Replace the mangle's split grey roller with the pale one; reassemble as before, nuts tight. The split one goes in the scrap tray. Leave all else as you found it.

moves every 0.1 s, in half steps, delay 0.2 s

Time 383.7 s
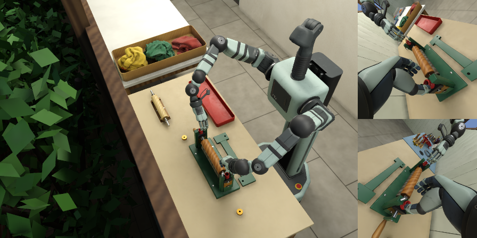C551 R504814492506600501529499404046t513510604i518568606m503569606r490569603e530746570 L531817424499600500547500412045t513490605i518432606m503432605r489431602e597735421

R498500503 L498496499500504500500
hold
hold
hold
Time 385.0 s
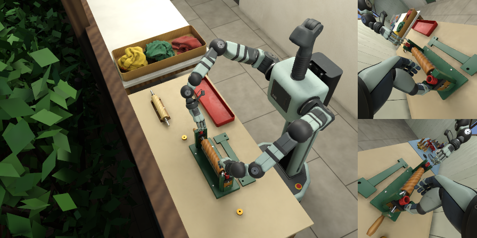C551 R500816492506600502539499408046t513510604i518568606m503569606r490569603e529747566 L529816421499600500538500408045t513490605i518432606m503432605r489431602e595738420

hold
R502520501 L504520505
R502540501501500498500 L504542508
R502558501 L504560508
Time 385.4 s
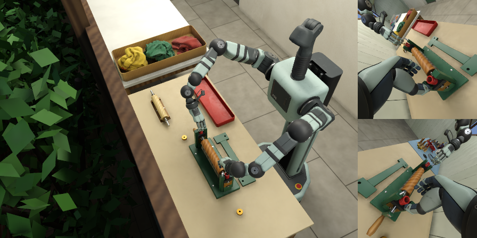C551 R500816492506600502539499408046t513510604i518568606m503569606r490569603e529747566 L529816422499600500538500408045t513490605i518432606m503432605r489431602e595738420

R500562500 L502566504
R502556501 L502560501
R503544502t500502500i500498500m500497499r500498500 L502548501t500498500i500502500m500502500r500502500
R504528501t500505500i500495500m500494500r500495500 L503530502t500495500i500505500m500505500r500505500
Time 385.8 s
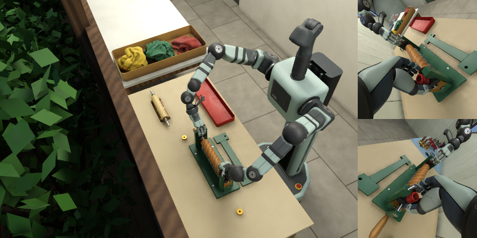C551 R500828492507600503539500408046t513510604i518568606m503569606r490569603e527752564 L529829423499600500538500407045t513490605i518432606m503432605r489431602e592742420

R503518502m500494500 L503520502
R502508501t500505500i500495500m500495500r500495500 L503508502t500495500i500505500m500505500r500505500
R502502501t500504500i500494500m500494500r500494500 Lt500496500i500506500m500505500r500505500
Rt500504500i500494500m500499500r500494500 Lt500499500i500506500r500505500
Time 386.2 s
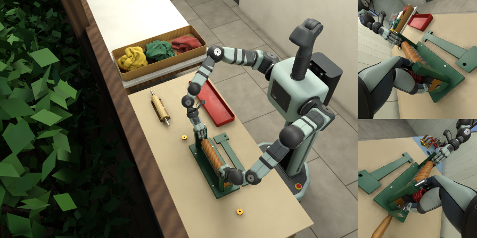C551 R500834492507600503539500408037t513514604i518564606m503563606r490565603e526756564 L529835422499600500538500408037t513486605i518436606m503436605r489436602e589747419

Rt500504500i500499500r500494500 L502500501501500498500t500501500i500506500m501500500r500506500
Rt500504500r500499499 Lt500497499i500502499m500501499r500505500
Rt500507499i500493499m500496499r500497499 L503500500500500500500t500489498i500506498m500503499
Rt501515496i499487497m501493498r500496499 Lt501481496i499510497m500505499
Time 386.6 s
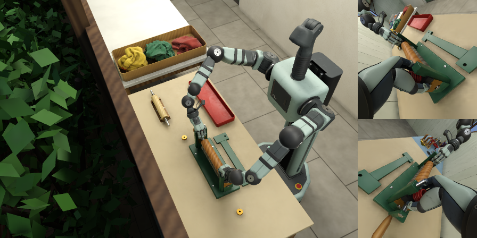C551 R500834492507600503539500408031t513517605i518561606m503561606r490560603e526756564 L529835423499600500538500407034t513486605i518440606m503438605r489441602e589747419

Rt502522493i499484495m501491497 Lt502477494i499514496m500507498r501505499
Ri499485496r500495499 Lt501485497i499510498m500504499
Rt502522493i500485496m500492498 Lt501484496i499511497m501505499
R500494503 L503496502t501480495i499513497m501506499r500506498
R500478503 L503480502t501479494
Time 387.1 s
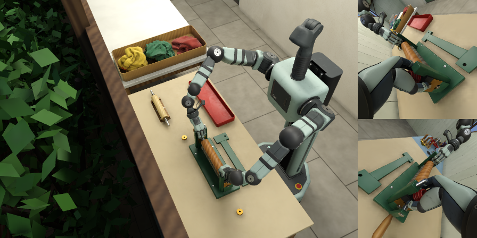C551 R500834492507600503539500408028t513519604i517559605m504560605r489560603e526756563 L529835423499600500538501407031t513483604i518441605m503438605r490443603e589747419

R502456504e504488505 L503458502t501478494i500515496m500508498
R502430504 L503428502i500513496m500507498
R502412504 L503410502
R503402502 L503402502t501478494m500503499
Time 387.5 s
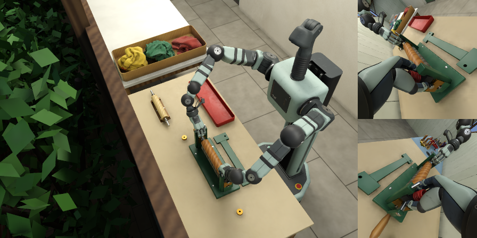C551 R500831492507600503539500408028t513519604i518559606m503560606r489560603e526754564 L529832422499600500538501407028t513483604i517442605m504442605r489443603e590745419

R503404510 L502406497500498500500
R497436538498510499500 L495434469500488500500
R492478568498522499500 L491474438500476500500
R488530583500532500500 L487522426500468500500
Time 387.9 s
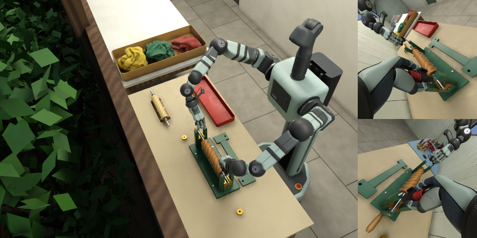C551 R500811493507600502538500408028t514519604i518559606m503559606r489559602e530746566 L529811422499600500539501408028t513483604i517443605m503442604r489443602e596736420

R489566579500532500500 L489558435500468500500
R490586572500532500500 L493586452500466500500
R491592566500532500500e498554560 L496598472500466500500
R494592562500534500500 L499602484499466502500
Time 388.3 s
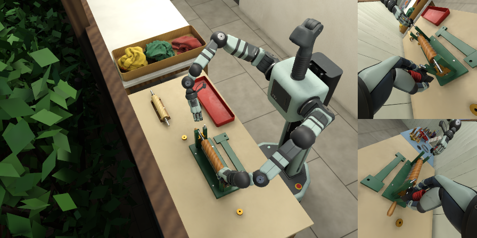C551 R498819509508600500517499402028t514519604i518559606m503559606r489559602e532747582 L527818407500600500558501419028t513483604i517443605m503442604r489443602e598742414

R493592564500534500500t500522493r501496499 L499602487499466502500
R493592564500532500500 L499602487499466502500
R492592561500532500500 L501600486500468500500
R494584552500528500500 L498588489500472500500
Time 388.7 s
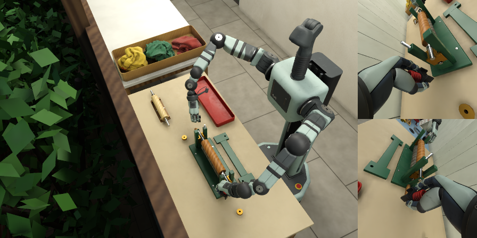C551 R495839522508600499493499400028t514519604i518559606m503559605r490559602e532758594 L526840403499600500577501436028t513483604i517443605m503442604r489443602e594750412

R495576544502524501500 L500576490500478500500
R498566533502518501500 L502562494500484503500
R500554520500510500500 L502550497500490503500
R501534508499504502500 L500532500
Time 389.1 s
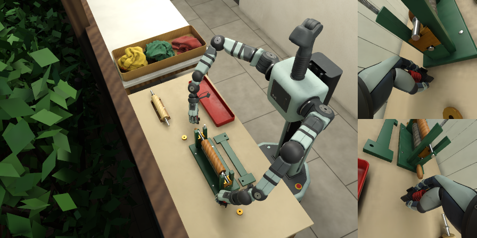C551 R494857533508600498474500403028t514518604i518558606m503559605r490558602e533767601 L525858401500600500587500451028t513483604i517443605m503442604r489443602e591762410

R500522503 L502520501
L502506501
R504500501500500500500
Lt500477494
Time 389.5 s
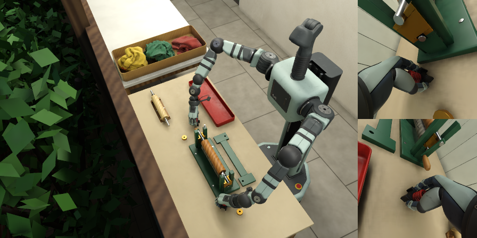C551 R493864534507600497471500404028t514518604i518558606m503558605r490558602e533772601 L525865400499600500589501454028t513483604i517443605m503442604r489443602e590768410

hold
R503500500t499518495i499489497m500495498r500498499 L503502500t499483496i500509498m500502500r501504499
Rt500506499i500496499m500498499r500499500 L503500500t500494499i500503499m500501500r500501500
R502498501t500499500i500501500m500501500r500501500 L503498500t500501500i500499500m500499500r500499500
hold
R502496501i500501500m500501500r500501500 L503496500t500501500m500499500r500499500
Rt500499500i500501500m500501500r500501500e500506503 Li500499500m500499500r500499500
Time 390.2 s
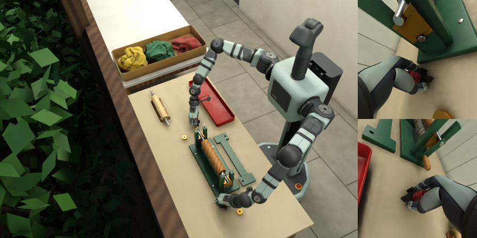C551 R494864534507600497471500404029t513517604i518559606m503559605r490559602e533772601 L525865400499600500589501453029t513483604i518442605m503442605r489443603e590769410

R503494500t500497500i500503500m500503500r500503500 L502492501t500502500i500498500m500498500r500498500
Rt500494500i500507500m500507500r500507500 L503480502t500505500i500493500m500495500r500494500
Rt499496500i500506500m500506500 L503460502500498500500t500507500i500490500m500491500r500489500
Ri500503500 L501434508500492500500t500509500i500489500m500488501r500487500e514442505
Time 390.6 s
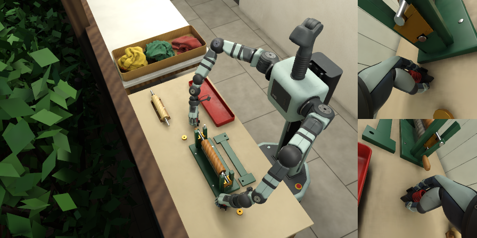C551 R494864535508600498471500404033t513515604i518561606m503561605r490561602e533772601 L525864400499600500589501454033t513485604i518440605m503440605r489441603e590768410

Rt499500500m500501500 L499410519500484500500i500492500e522418511
L499398529500476500500m500495500
L498392533500472500500t500501500
L496394536501470498500
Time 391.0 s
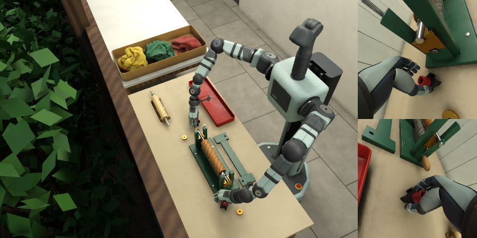C551 R494864534508600498471500404043t513511604i518567606m503567605r490567602e533772601 L525852402499600500591501459053t513494605i518428605m503428605r489428603e593756411

L495396541501470498500
L494402545501470498500
L491406553500470500500
R502498501 L489432569500470500500
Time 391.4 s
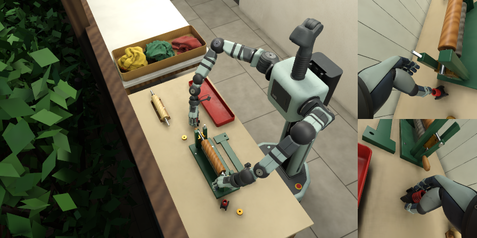C551 R494864535507600497471500404042t512512604i518566606m503567605r490567602e533772601 L523831410499600501598501479056t513495605i518427605m503427605r489427603e598736418

L487464585500470500500
L483498597501470498500
L481520600501472498500
L481532600501472498500
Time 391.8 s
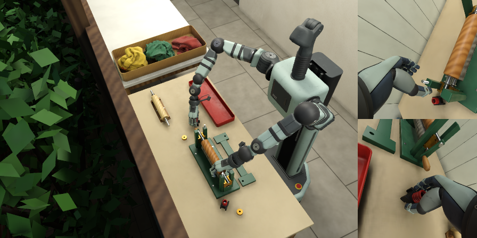C551 R494864535507600497471500404042t512512604i518566606m503567605r490567602e533772601 L521816423499600500600501501056t513495605i518427605m503427605r489427603e601724431

L484534600500472500500
L486532594502474501500
L490526582502476501500
L490522565502480501500
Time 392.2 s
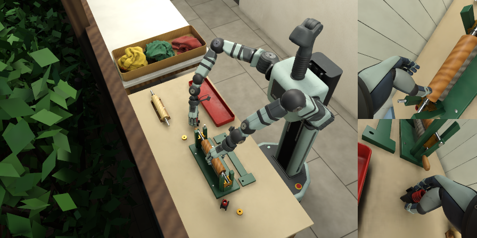C551 R493864535508600497471500404042t512512604i518566606m503567605r490567602e533772601 L517821442500600500598500519056t513495605i518427605m503427605r489427603e591723448

L492516548500484500500
L495510534500490500500
L499506522500494500500
L500502510
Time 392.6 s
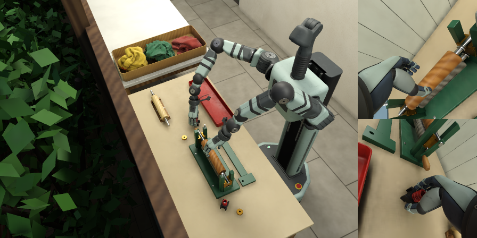C551 R493864535507600497471500404042t512512604i518566606m503567605r490567602e533772601 L514826459500600500594500535056t513495605i518427605m503427605r489427603e585726460

hold
hold
hold
hold
hold
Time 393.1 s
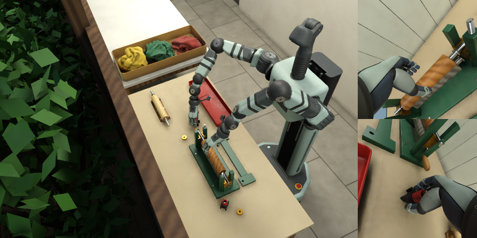C551 R493864535507600497471500404042t512512604i518566606m503567605r490567602e533772601 L513827462500600500593500538056t513495605i518427605m503427605r489427603e584727463

hold
R504498498 L505498496
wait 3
L500520497500498500500e483520485
L499540494e472534474
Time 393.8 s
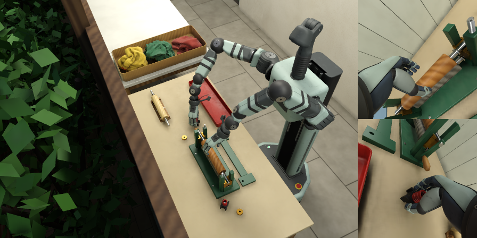C551 R494864535507600497471500404042t512512604i518566606m503567605r490567602e533772601 L513827461500600500593500538056t513495605i518427605m503427605r489427603e584727463

R501498498 L499550494e470538480
L501544496500498500500t500498500i500502500m500502500r501501500e475534494
L503532500t500495500i500505500m500505500r501505500
L504520501
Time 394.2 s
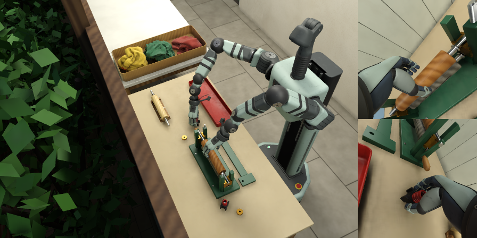C551 R494864534507600497471500404042t512512604i518566606m503567605r490567602e533772601 L513834461500600501592500539056t513495605i518427605m503427605r489427603e580732459

L504508501t500495500i500505500m500505500r500504500
Lt500496500i500505500m500505500r500505500
Lt500496500i501500500m500499500r500505500
Lt499496500i500499500m500499500r500500499
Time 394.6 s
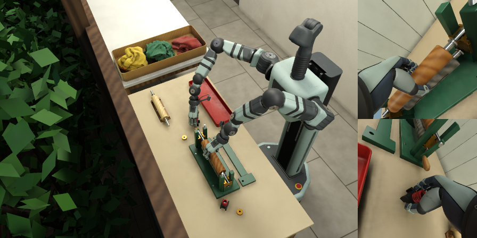C551 R494864535507600497471500404042t512512604i518566606m503567605r490567602e533772601 L512839461500600500592500539047t513490605i518431605m503431605r490431603e578735460

Lt499496500
Lt500496500
Lt500500499i500501500
Lt501488498i500508499m500504499r500502500
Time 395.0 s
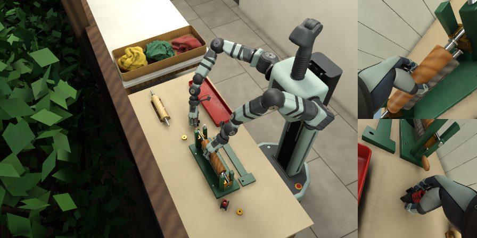C551 R494864534507600497471500404042t512512604i518566606m503567605r490567602e533772601 L513839461500600500592500539043t513486605i518431605m503431605r490432602e577735460

Lt502476494i500515498m500508499r500503500
L501498498t503467489i499519496m500510498r500505500
L501494498r500505500
L501480498t503468489i499520496m500511498
L501458498
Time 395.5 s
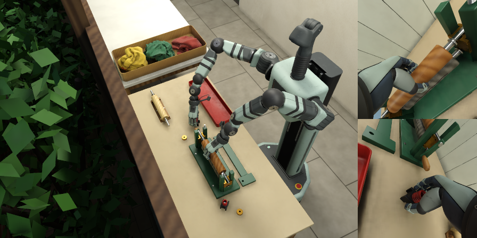C551 R494864534508600497471500404042t512512604i518566606m503567605r490567602e533772601 L513839461500600500592500539038t513483604i517433605m503433605r490432602e577736460

L501430498t503468488r500505499
L504406498t503467488r500505499
L506396499
L509400502
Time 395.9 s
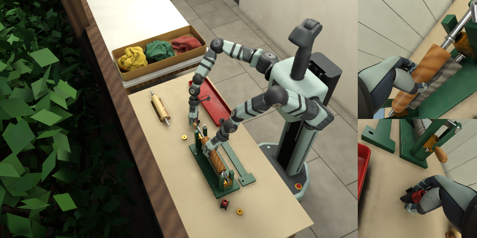C551 R493864534508600497471500404042t512512604i518566606m503567605r490567602e533772602 L512830461500600501592500539037t513483604i517434605m503433605r489433602e581731459

L535420513
L565444523
L592480523500506500500
L604510510500512500500
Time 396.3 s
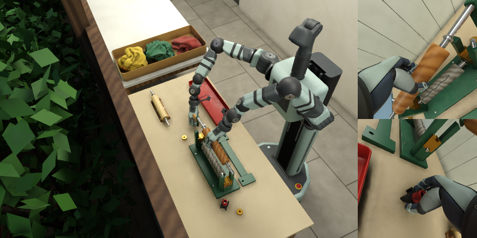C551 R493864534508600497471500404042t512512604i518566606m503567605r490567602e533772602 L517813463500600501592500539037t514483604i517434605m503433605r489434602e592720460

L604532480500520500500
L593538451500528500500t500467488
L587542432500534500500
L586544427500536500500
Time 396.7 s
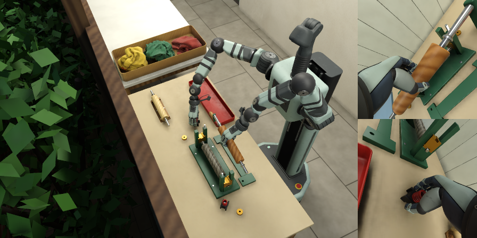C551 R494864535507600497471500404042t512512604i518566606m503567605r490567602e533772601 L537816462499600500596500529037t514483605i517434605m503434605r489434602e602714457

L585542428500534500500
L585540428498534499500
L585542428498536499500
L586542427498536499500
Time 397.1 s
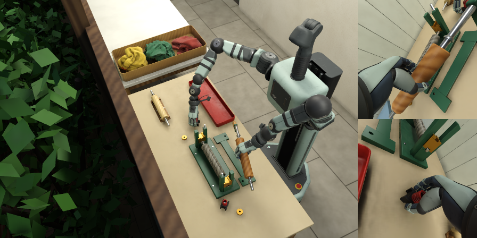C551 R493864534508600498471500404042t512512604i518566606m503567605r490567602e533772601 L554826448500600501600500505037t513484604i517434605m503433605r489434602e611718432

L584542426498536499500
L582544429500536500500
L572558439500534500500e566556464
L561570451497528500500e508538479
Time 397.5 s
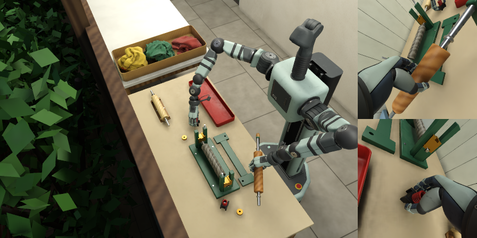C551 R494864534507600498471500404042t512512604i518566606m503567605r490567602e533772601 L572836432501600501598500479037t513484604i517434605m502433605r489434602e635733407

L539578467496518499500t500467488m501510497e478544476
L519578484e481566469
L507566498500502500500e490570470
L504550501e494556478
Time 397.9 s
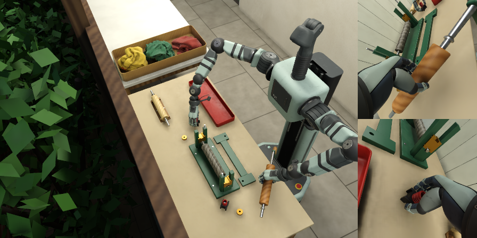C551 R494864534508600498471500404042t512512604i518566606m503567605r490567602e533772601 L582852423500600501593500463037t513484604i517434605m503433605r489434602e642744400

L503534502e492538487
L502520501
hold
hold
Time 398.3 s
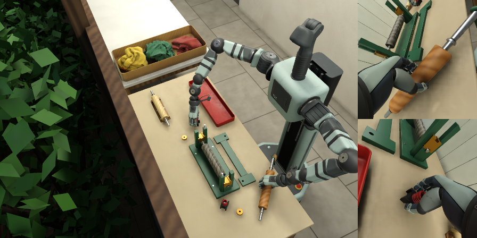C551 R494864534507600498471500404042t512512604i518566606m503567605r490567602e533772601 L583863423500600501593500463037t512484604i517434605m503433605r489433602e641756395

L500496503
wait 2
L502498501t500475492i501515497m501508498r501504500
Lt500491499i500505500m500503500r500501500
L502496501t500501500i499500500m500499500r500499500
L504494501i499499500
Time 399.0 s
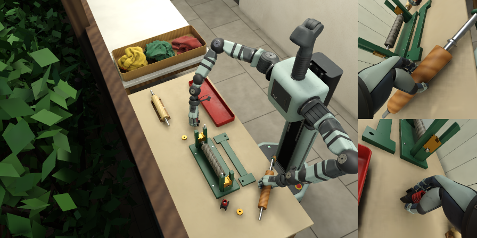C551 R494864534507600498471500404042t512512604i518566606m503567605r490567602e533772601 L582864423500600501593500463038t512484604i517434605m503433605r489433602e640758394

L504494501i500499500m500499500r500499500
R502492501t500499500i500502500m500501500r500502500 L502490501t500500499i500499500m500499500r500499500
R502460501t500495500i500505500m500505500r500506500 L502470501t500502500i500497500m500497500r500497500
R502426497i500506500m500506500r500506500 L500448500500502500500t500508500i500494500m500494500r500494500
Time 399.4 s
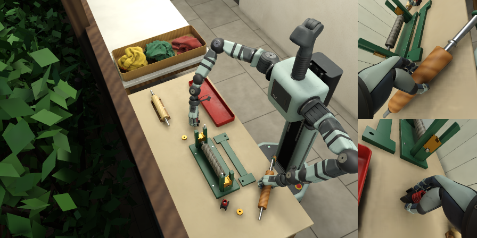C551 R494864534507600498471500404042t512512604i518566606m503567605r490567602e533772601 L582863423500600501593500463042t512486605i517432606m503431605r489432602e640757394

R506410482500490500500t500496500 L480428500499512502500t501510500i501493500m500493500r500493500
R510410465500480500500 L457420501499524502500t501507500i501496500m500496500
R510414450500472500500 L438418499499532502500t501502500i501500500m500499500r500499500
R508416442500470500500t500499500 L430420498499536502500i500502500m501502500r500501500
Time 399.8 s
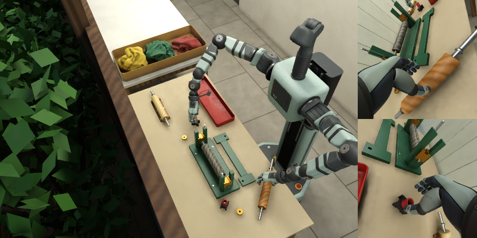C551 R494849532507600498475499403053t512507604i518572606m503572605r490573602e535766603 L579852423499600500591501458056t512494604i517425606m503425605r489425602e640748398

R509416440500468500500 L430422498499536502500t500499500i500502500r500502500
R511418444500468500500 L431424499499536502500r500502500
R513418442500468500500 L428424499499536502500m500501500
R513420442500470500500 L426430500499536502500
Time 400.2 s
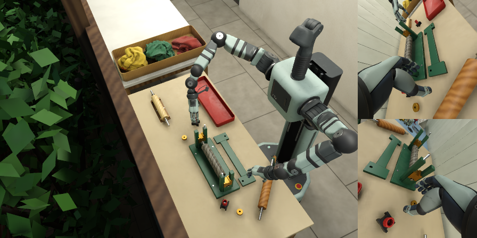C551 R496832520508600499497499400054t512506604i518572606m503573605r490573602e533757595 L565835422499600499577501436055t513494604i518427606m504426605r489426602e632736404

R513426438500470500500 L423440500500536503500
R511436434500470500500 L418450500500536503500
R513462432500472500500 L420464501499532502500
R512488437500476500500 L428476500499526502500
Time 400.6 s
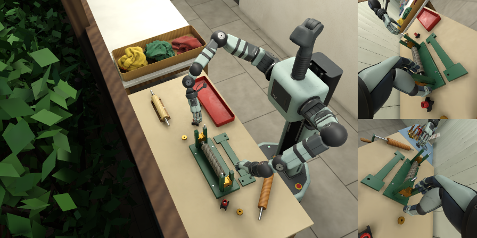C551 R498816507508600501519499402054t512506604i518572606m503573605r490573602e532748584 L549821422497600500558501418055t513494604i518427606m504427605r489427602e621732409

R512506447500482500500 L442484502499522502500
R511512458497486500500 L454488501499518502500
R507510473497490500500 L469490502499512502500
R506506485500494500500 L480492503500506503500
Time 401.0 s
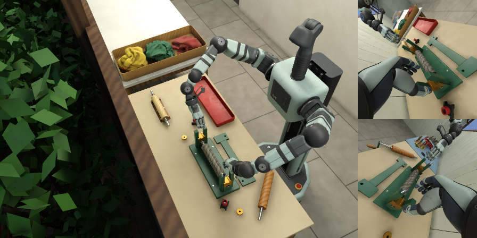C551 R500814494507600502535500406054t512506604i518572606m503573605r490573602e530745570 L534817421497600499542501409055t513494604i518427606m504427606r489427602e608736412

hold
R503500500 L502498501500502500500
hold
hold
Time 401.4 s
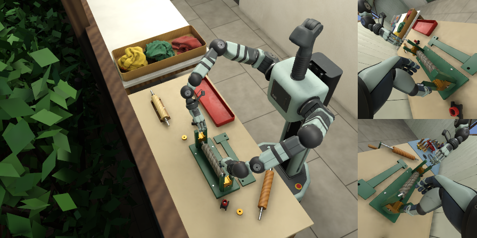C551 R501815491507600502538499408054t512506604i518572606m503573605r490573602e529747565 L530816421496600500538501407055t513494604i518427606m504427606r489427602e603738413

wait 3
R502500504 L500498503
hold
L502498504
hold
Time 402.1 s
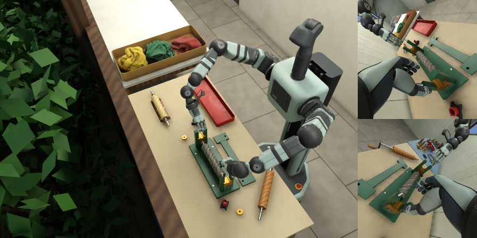C551 R500815491507600502538499408054t512506604i518572606m503573605r490573602e529747565 L530816421496600500537501407055t513494604i518427606m504427606r489427602e603738413

hold
R502518501499498502500 L502518504502500501500
R502540501e486530495 L504542505504500501500
R502564501 L504566505
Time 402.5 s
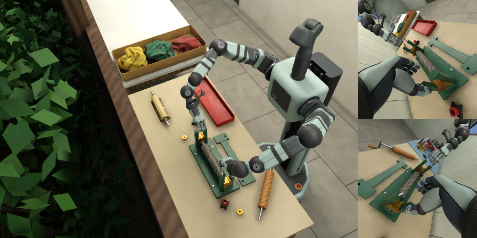C551 R500816491507600502538499408054t512506604i518572606m503573605r490573602e529747565 L530816422496600500537501407055t513494604i518427606m504427606r489427602e603738413

R502574501 L500578503
R502576501 L502576501
R502566501 L503566502
R503554502 L503554502
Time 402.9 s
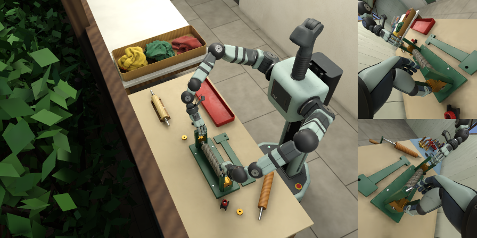C551 R500825491507600502539499408054t512506604i518572606m503573605r490573602e526753565 L530826422496600502537503407055t513494604i518427606m504427605r489427602e599745411

R503540502t500502500m500498500r500498500 L503544502t500498500i500501500m500502500r500502500
R503528502t500505500i500497500m500495500r500495500 L503530502t500495500i500504500m500505500r500505500
R502518501 L502518501t500495500m500505500r500505500
Rt500505500i500496500m500495500r500495500 L503516500t500495500i500504500m500505500r500505500
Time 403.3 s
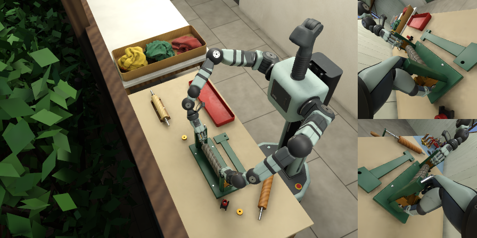C551 R500839491507600502539499408054t512506604i518572606m503572605r490573602e525760563 L530840422496600502537503407054t513494604i518427606m504427606r489427602e596751411

R500504500t500504500i500496500m500495500r500495500 Lt500495500i500504500m500505500r500505500
Rt500504500i500496500m500495500r500495500 Li500505500m500505500r500505500
Rt500504500i500495500m500495500r500495500 Lt500496500i500505500m500505500r500505500
Rt500504500i500495500m500495500r500495500 Lt500501500i500505500m500506500r500505500
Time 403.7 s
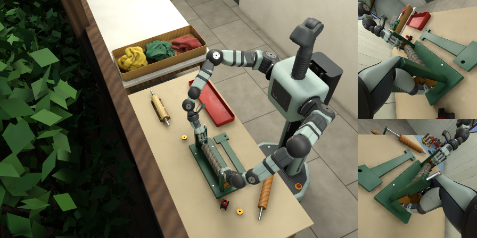C551 R501842492507600502539499408043t512512604i518568606m503566605r490566602e524761562 L530842423495600501537503407043t513488604i517432606m504434606r489433602e594753411

Rt500504500i500494500m500495500r500495500 Li500506500m500506500r500505500
Rt500504500i500494500m500495500r500495500 Li500506500m500506500r500505500
Rt500504500i500493500m500499500r500495500 Li500506500m500506500r500505500
Rt500499500i500493500r500500499 Li500506500m500506500r500505500
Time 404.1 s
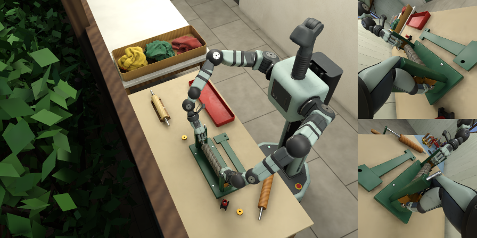C551 R501842491506600502539499408033t513516605i518562606m503560606r490560602e524761562 L530842423495600501537502407036t513488605i517438606m504441606r489440602e594752411

Rt501510498i500494498m500496498r500498499 Li500506500m500501500r500505500
Rt502521494i499489496m500493497r500497499 Lt500498500i500503500m500502499r500505500
Rt503530490i499485495m501491497 Lt500488499i500507498m500505498r500502500
Ri499485495r500496499 Lt501477495i500512495m500508497r500504499
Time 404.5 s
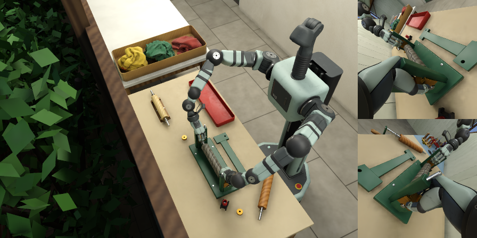C551 R501842491506600502539499408031t513516605i518558606m503559606r490559602e524761562 L530842423495600501537503407031t513488605i517444606m504445606r489444602e594752411

Ri500484495m501491498 Lt502470492i499516494m500510496r501506498
Li499516494
Rm500491497 Lt502471491i499517494m500511496
hold
